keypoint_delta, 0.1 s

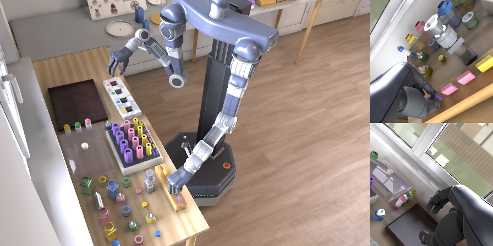R -270 1205 1415, -30 90 -31, -64 -43 -63, 42, tips 15 18 124, 24 75 126, 6 75 125, -10 40 66, -22 39 60. L 47 1373 836, 1 98 -19, 87 9 48, 0, tips 15 -36 125, 16 -54 126, 7 -44 74, -10 -40 66, -21 -39 59. Base. Camera 1442, 5 74 67, 100 -7 0

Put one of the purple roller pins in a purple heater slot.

R500500500497498497503502502t500500500i500500500m500500500r500500500l500500500 L501498500t501487495i502511495m500500497r500500497l501500497 B500500500
